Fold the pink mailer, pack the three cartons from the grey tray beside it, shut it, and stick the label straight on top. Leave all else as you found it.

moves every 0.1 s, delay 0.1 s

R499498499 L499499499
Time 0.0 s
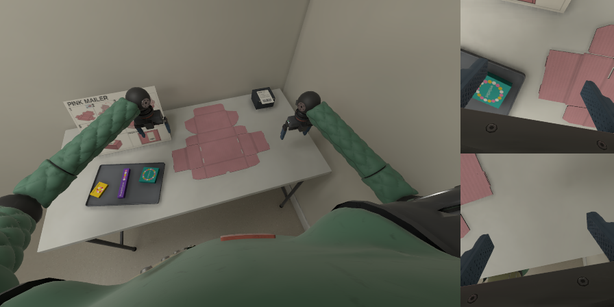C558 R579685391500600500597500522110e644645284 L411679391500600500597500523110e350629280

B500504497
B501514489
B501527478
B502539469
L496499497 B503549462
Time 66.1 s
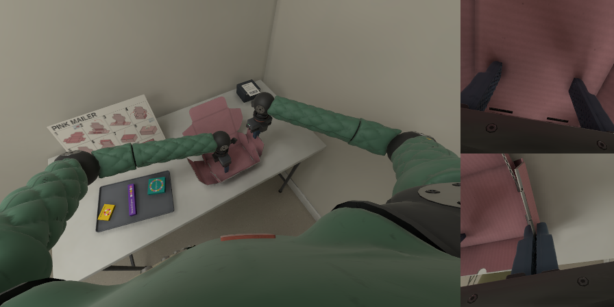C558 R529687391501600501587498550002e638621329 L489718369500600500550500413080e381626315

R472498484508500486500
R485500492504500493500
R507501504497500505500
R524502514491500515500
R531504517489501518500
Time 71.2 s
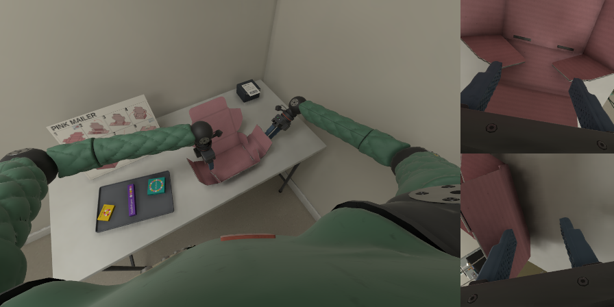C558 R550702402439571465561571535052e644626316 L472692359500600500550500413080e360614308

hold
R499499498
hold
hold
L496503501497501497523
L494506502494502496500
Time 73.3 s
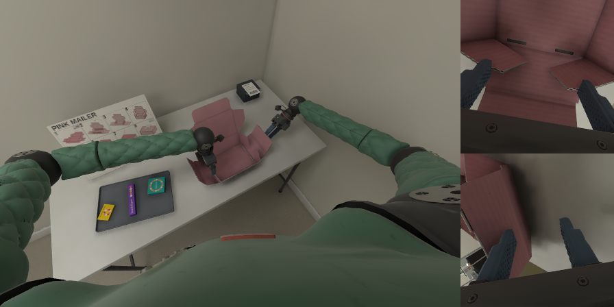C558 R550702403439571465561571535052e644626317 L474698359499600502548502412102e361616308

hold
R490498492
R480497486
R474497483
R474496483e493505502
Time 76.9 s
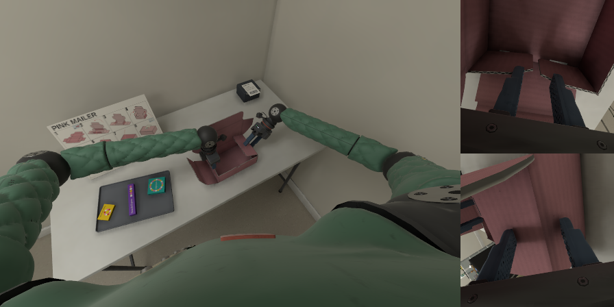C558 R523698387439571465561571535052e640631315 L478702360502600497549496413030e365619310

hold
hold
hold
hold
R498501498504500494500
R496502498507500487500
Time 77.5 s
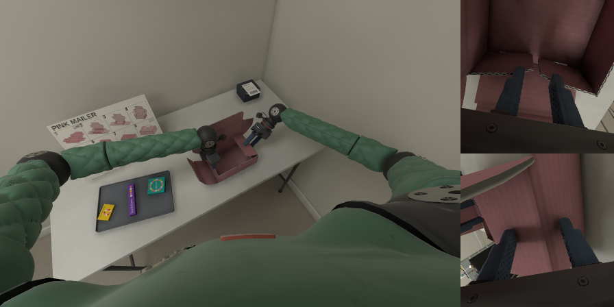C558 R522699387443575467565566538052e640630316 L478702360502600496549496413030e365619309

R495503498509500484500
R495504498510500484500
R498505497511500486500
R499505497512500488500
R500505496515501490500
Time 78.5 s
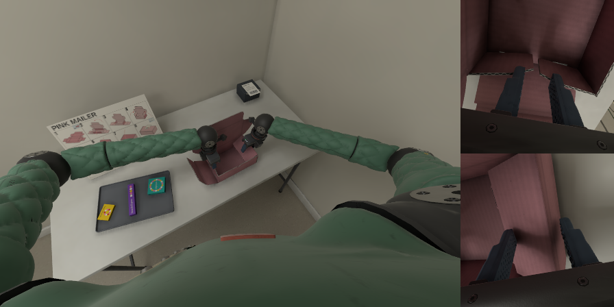C558 R522705384475596510584516552052e643628316 L478702360503600496549496413030e366619309

R502511496518503498500e503507487
R502514496517503500500
R503518497517503502500
R504519496516502503500
R502512497510501502500
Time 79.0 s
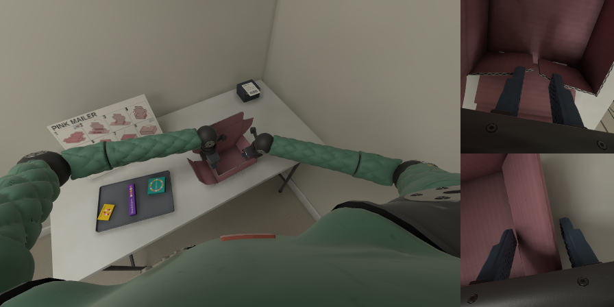C558 R524713383476588540586501550052e646632305 L478702360503600496549495413030e366619310

R501504498
R500499500501500500500
hold
R500499499500500500460
R501500500500500500460
R503501501500500500460
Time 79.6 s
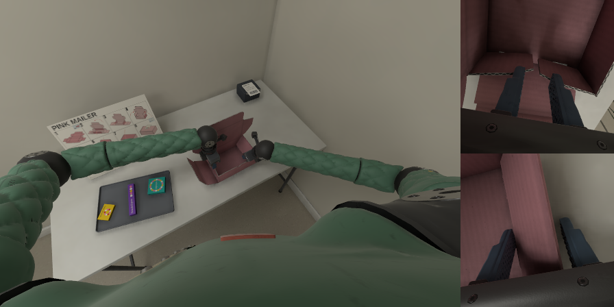C558 R524714383475587543587500550051e646633303 L478702361503600496549495413030e366619310

R505501502500500500460
R504500502500500500500
R501500500
R500500500
R501500500
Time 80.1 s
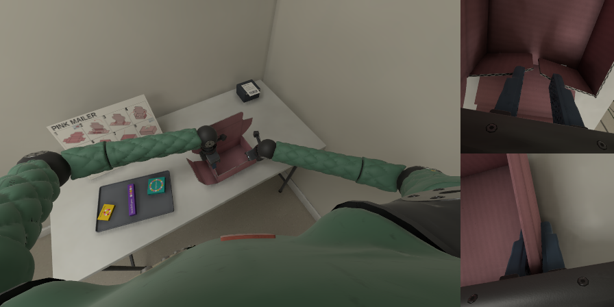C558 R526715384475587543587500550009e647632303 L478702361503600496549495413031e365619310

R502500501
R502500501
R503500502
R503500502
R504500502
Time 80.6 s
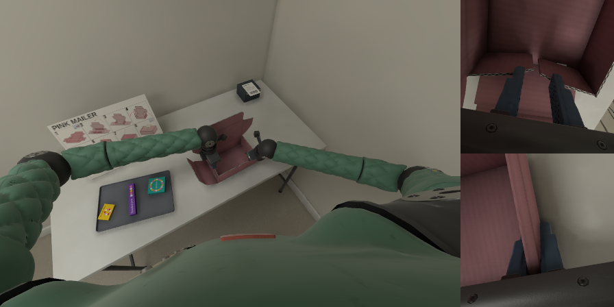C558 R527715385475587543586500550009e648632304 L478702361503600496549495413030e366619310

hold
L498506498
hold
hold
R501500500 L499490498500497501470
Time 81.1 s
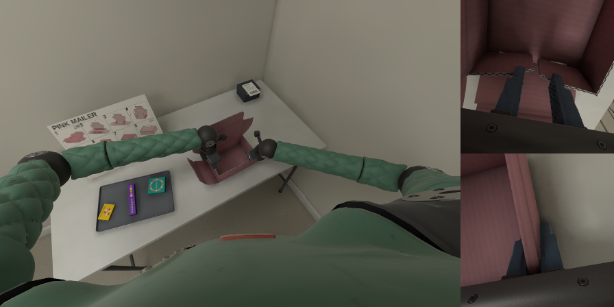C558 R528715385475587543586500550008e648632304 L478702361503600496549495413030e366619310

R500500499 L500476497500494501500
L505475499500489500500
L508485500500485500500
L510493500500482501500e511506503
L511494501500482501500e512507504
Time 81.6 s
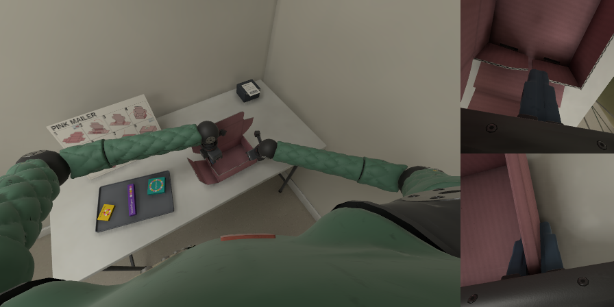C558 R528715384475587543587500550008e648632303 L481694360502600496564496423000e367619310

L511495502500482500500e512509503
L511497502500482500500
L511497503501482501500
L511497504501482501500
L512497505500481500500
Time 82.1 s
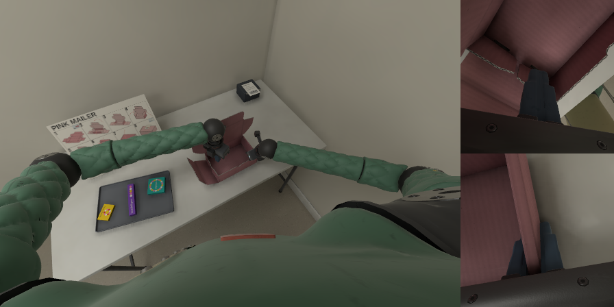C558 R528715384475587543587500550008e648632303 L487692362502600498586497448000e373624310

L512497505500482500500
L512498505500482501500
L512498506501482501500
L513498507501482500500
L513498507500482500500e518507504
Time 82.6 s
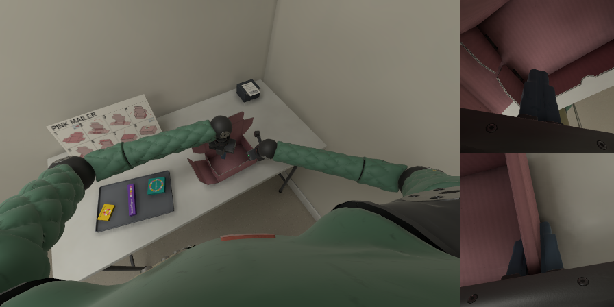C558 R527715384475587543587500550008e648632303 L493692365502600498598498480000e380630311

L514497508500482501500
L514498508501482501500
L516499509501482500500
L516499511501482499500
L515499513501482498500
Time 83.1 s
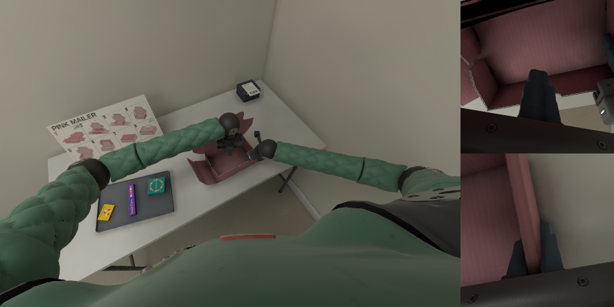C558 R527715384475587543587500550008e648632303 L501692371501600499599499513000e390635312

L514499514502483497500
L514499516503483495500
L514500519503484493500e515508500
L515501523504486492500
L518501525505489490500
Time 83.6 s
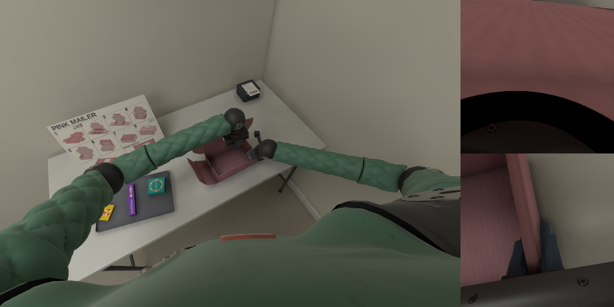C558 R527715384475587543587500550008e647632303 L509692380509599504590490543000e397640311

L520503524506493490500
L517505522507498490500
L517509519507500490500
L514512517506500491500
L509510510503500494500
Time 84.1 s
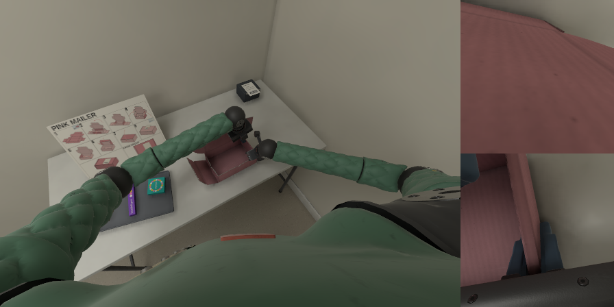C558 R527715384475587544587500550008e647632303 L519696392526595515582470548000e404644308

L502507503
L500507499
L499507499e503499502
R499501499 L499508499
L499511499500500500500
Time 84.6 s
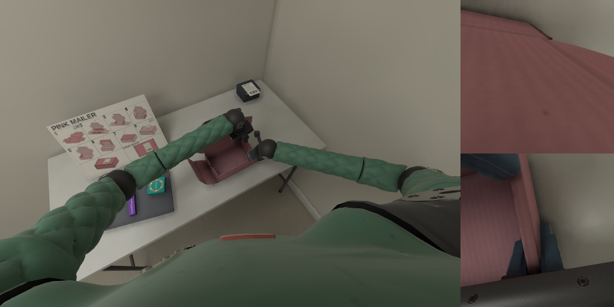C558 R527715385475587544587500550009e647632303 L521699395530594517581466547000e404645308

L499514499
R499502499 L499517499
hold
hold
hold
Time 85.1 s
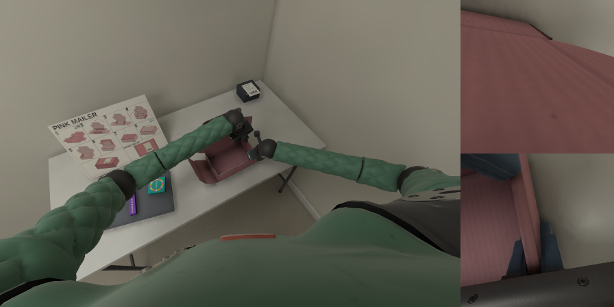C558 R527715386475586544587500550009e647632305 L521699396531593518581464547000e404646309

R500499500 L498517498
hold
hold
hold
hold
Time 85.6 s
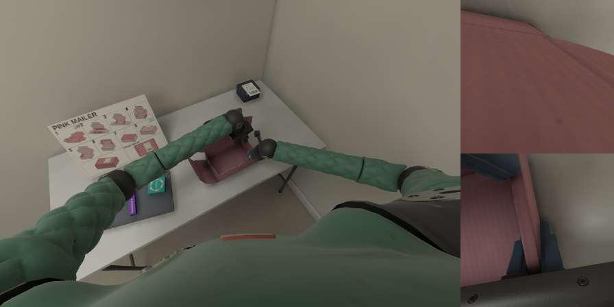C558 R527715386475586543587500550009e647632305 L521699396531593518581464547000e404646309

R499499499500500500500
hold
hold
hold
hold
hold
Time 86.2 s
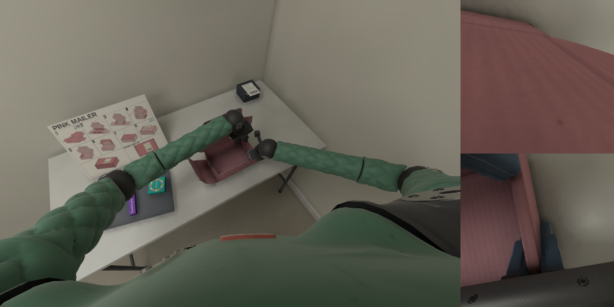C558 R527715386474586543587501550009e647632304 L521699396531593518581464547000e404646309

hold
hold
R499499499500500500510
hold
L498517498
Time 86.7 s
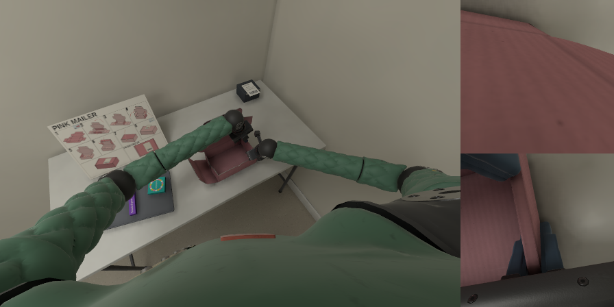C558 R527715386474586543587501550012e647632304 L521699396531593518581464547000e404646309

hold
hold
R500498500500500500491
hold
hold
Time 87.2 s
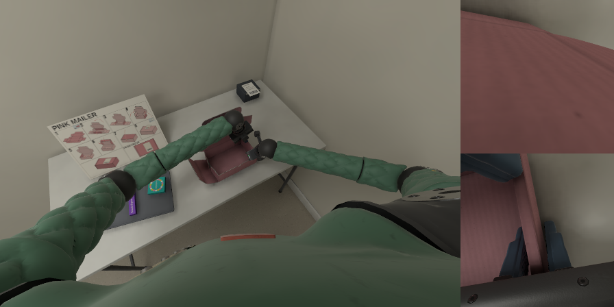C558 R527715386474586543587501550012e647632304 L521700395531593518581464547000e404646308

hold
hold
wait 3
R500500499500500499500
hold
hold
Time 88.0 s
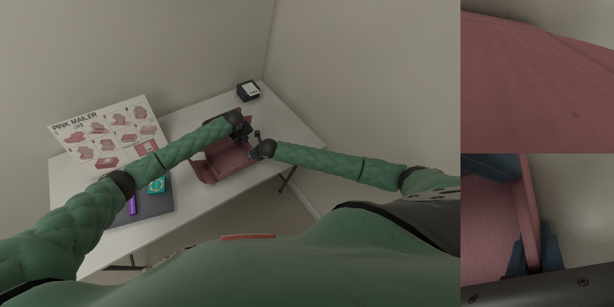C558 R527715386475587543587501550010e647632304 L521700395531593518581464547000e404646308

R500499499500500499522 L496503497499500502540
L493492495499500502540
R500500499 L490481494500500501540
R499498496 L486472490500500500527
R503484489501500500500 L476471481e475492496
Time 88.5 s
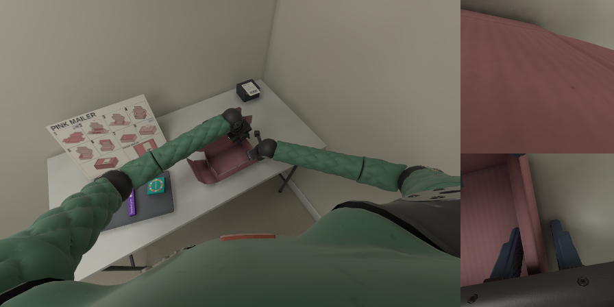C558 R527715384475587543587500550032e647632302 L517694392530594517581465547052e399644306

R507469482 L467471474
R509462482 L460475470
R506466486500501500500 L458480468500501500500
R501475493497501498500 L457486468e459493477
R496484498494500497500 L458489469e460492476
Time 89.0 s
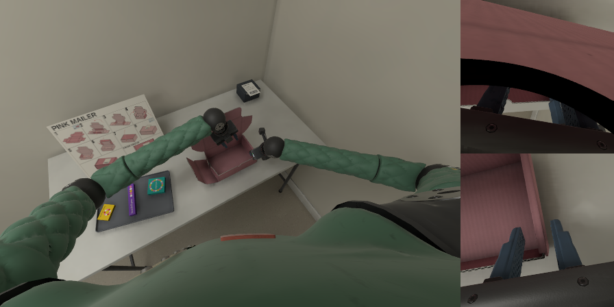C558 R531700378477588542587500549032e655624302 L497682378530594517581465546052e378642297

R492487500492500496500 L456491470500500499500e459492472
R490490499490500494500 L455492469e458492468
R489492499489500493500 L456493468501500498500e460491466
R488494499489500493500 L455495467501500498500e459488462
R485498499489500494500 L455499468502500497500e460487458
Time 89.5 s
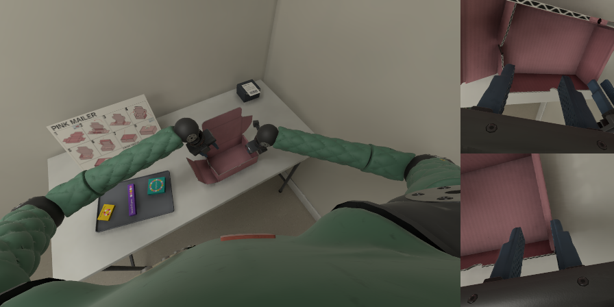C558 R526695378486595526587500549032e648626311 L474678361532593518581463546052e355636277

R484503501490500494500 L455501469502500496500e460485455
R482510502490500494500 L454506469503500494500e460483449
R481515503490500494500 L457509472504500492500e463481447
R481523503490500494500 L463517476506500489500
R484530502491500495500 L473524482508500486500
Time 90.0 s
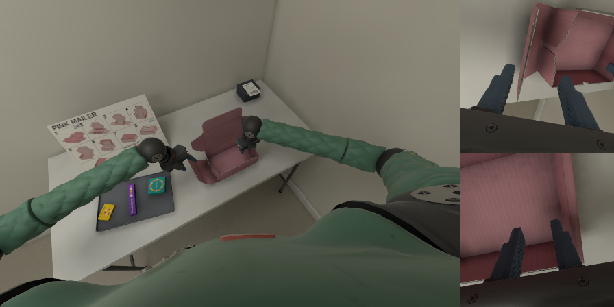C558 R518702380496600508587500549032e633633321 L453683347544586525575449543052e335627250

R490537500493500496500 L485533490509500485500
R495539500496500497500 L493538495509500486500
R499527500 L499528498506500491500
R500513500 L501515499503500496500
R502506500500500500500e496500504 L503507500501500498500
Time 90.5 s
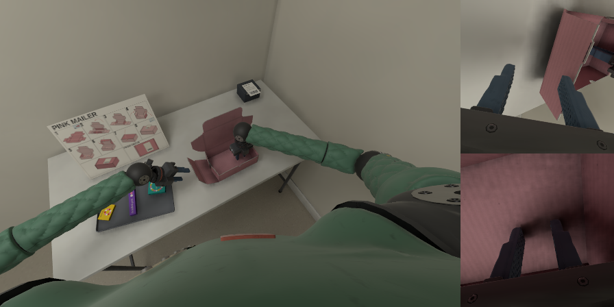C558 R515717380500600500587500549032e625640322 L448698345560572534563431536052e333628236

R501505499 L504506500
R501507499 L503506501501500499500
R501509499 L504506502501500499500
R501510499 L504505502
R501511499 L505503503
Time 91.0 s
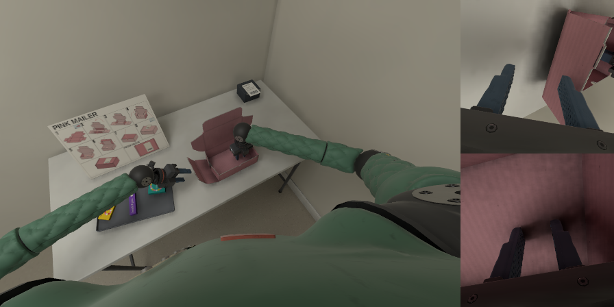C558 R514718382500600500587500549032e624639324 L450701347561571535562429535052e334630237

L503501502
hold
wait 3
L502499500
L503498500
L503498500
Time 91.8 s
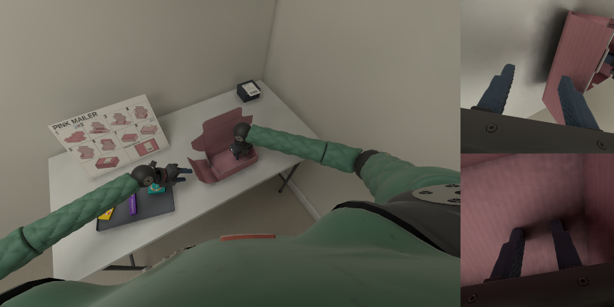C558 R514717382500600500587500549032e624639324 L450702347561571535562430535052e335631238

hold
hold
L512498506
L522497513e514512519
L528497517
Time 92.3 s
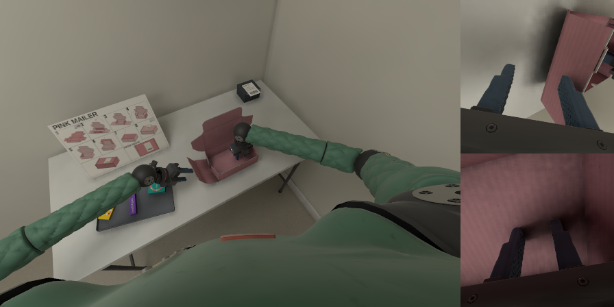C558 R514718382500600500587500549032e624639325 L454701349561571535562429535052e338634242

L527497517500500500500
L527497515
L526496514500500500500
L525495514
L525494514
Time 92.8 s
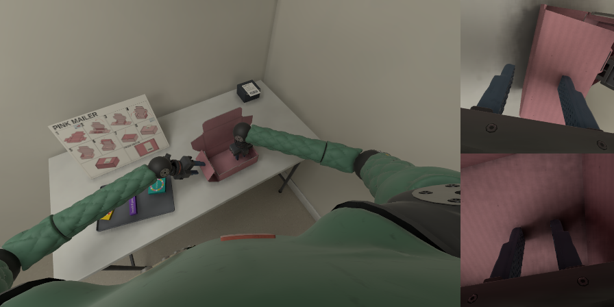C558 R514718382500600500587500549032e624639324 L469700358562570535561429535052e348642251

L522496512
L521497511
L518498509
L517498509499500501500e513506518
L512500506496500507500
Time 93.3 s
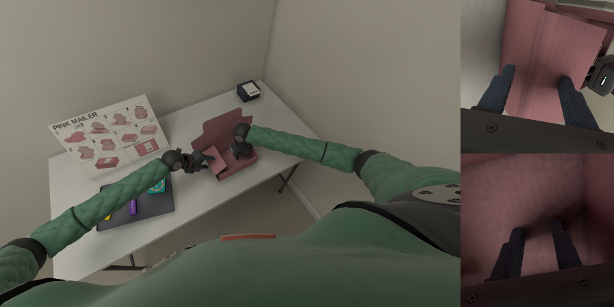C558 R514718382500600500587500549032e624639324 L478699363562571535561429535052e355647258

L506502503493500512500
L503503501492501515500
L502505499492500516500
L502504499493500517500
L502505498495500518500
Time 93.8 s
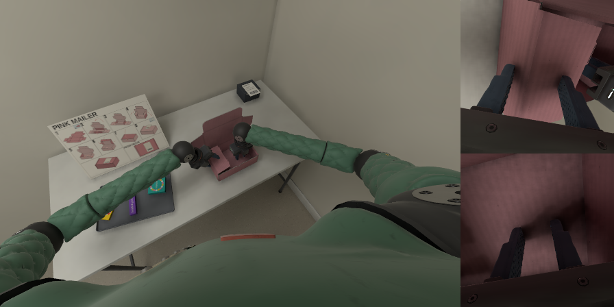C558 R514717381500600500587500549032e624639324 L481700365544586525575450542052e362647271

L502505497498499518500
L502507496501499518500
L502506496502498518500e517501520
L502507495502498518500e518501520
L502507496503497518500e519503518
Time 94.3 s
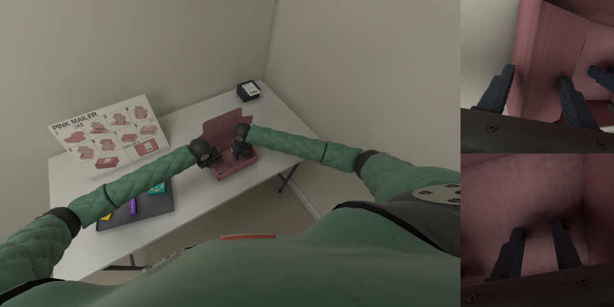C558 R514718381500600500587500549032e624639324 L482704364513596525586476545052e371648281

L501508496505497517500
L501511495507497516500
L501514495508498515500
L500519494510498514500
L499519494511498512500
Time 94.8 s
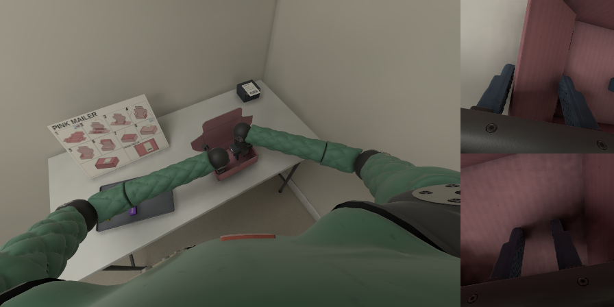C558 R514717381500600500587500549032e623639324 L482710362484592536588497548052e380651285

L500513495507498507500
hold
hold
L499499499
hold
hold
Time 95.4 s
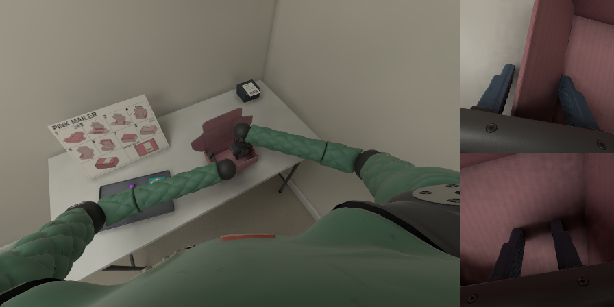C558 R514717381500600500587500549032e623639324 L482714360476587543587500549052e382653284

L497500498500501500460e498497503
L495502497501501500460e496497502
L494501497501500500460
L493501496500500500463
L495500498
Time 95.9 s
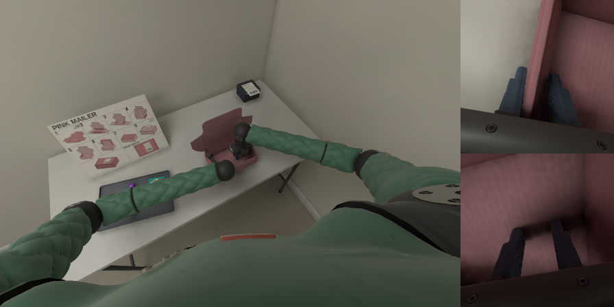C558 R514717382500600500587500549032e623639324 L480715359476587544587500549017e380652284

L497500498
L496500498
L497500499
L496500498
L496500498
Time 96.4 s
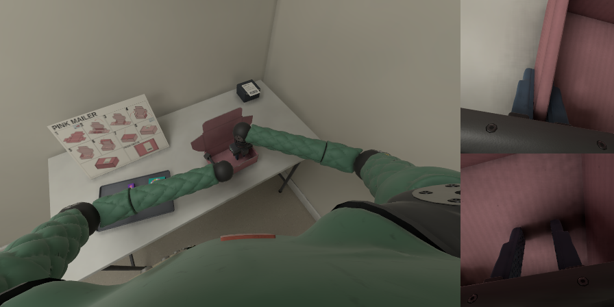C558 R513717381500600500587500549032e623639324 L479715359476587543587500549009e379652283

L495500497
hold
L495500497
hold
hold
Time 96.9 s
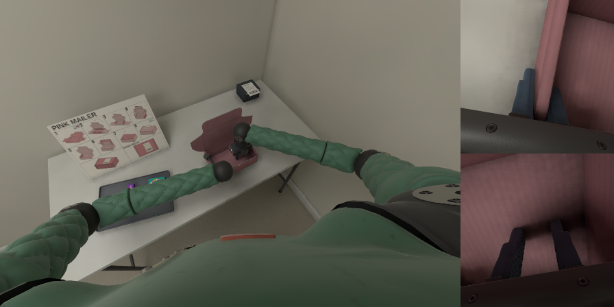C558 R513717381500600500587500549032e623639324 L478715358476587543587500549008e378652282

hold
R499490500500500500468 L497500498
R494470501 L499500499
R483456500499500503500 L500500500
R474456495497500506500
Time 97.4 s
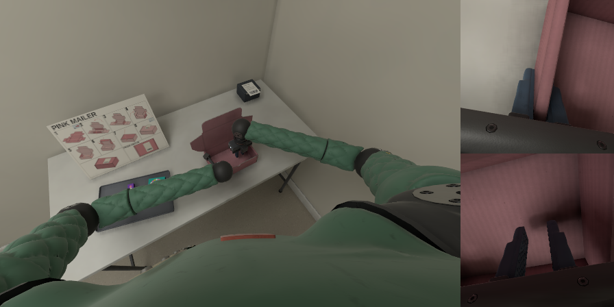C558 R509705380497600498587503549000e623637325 L479714358476587543587500549009e379652281

R465463491495500510500
R459473488493500512500
R453482485493500512500
R452490483493500511500e472513503
R454495482495500509500e472514502 L500500499
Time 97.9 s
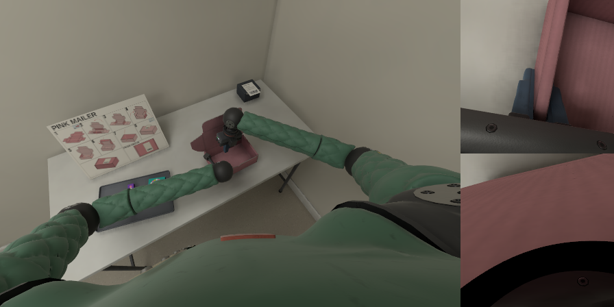C558 R489695375479597488585524548000e614642327 L479715358476587543587500549008e379652281

R459498482496500508500e474514500
R468505483497500506500
R476509487498500504500
R487510492
R496508497
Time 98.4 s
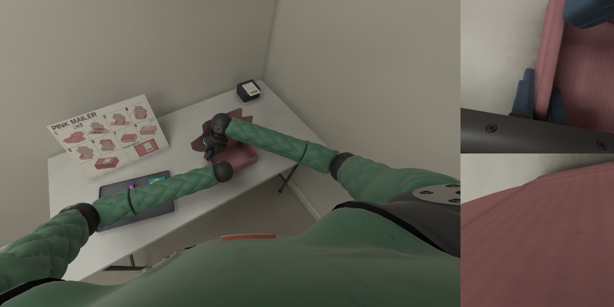C558 R474698368470594483582534546000e605648325 L479715358476587543587500549008e379652281

R500507499
R500508500
R500511499 L500501499
R500514499
R500517499
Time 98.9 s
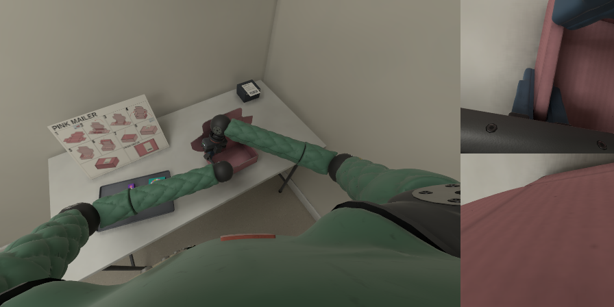C558 R474699369469594483581535546000e605648326 L479715359476587543587500549009e379652282

R500520500
L500502499
R500520499
L500500499
hold
